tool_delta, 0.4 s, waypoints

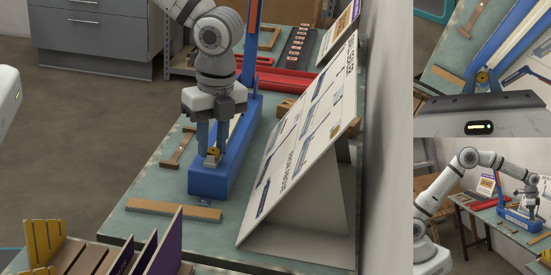R 29 505 900, -1 100 1, 88 0 47, 28. Base. Camera 592, 2 47 88, 100 -4 0

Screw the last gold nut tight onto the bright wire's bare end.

R498505500499500610492
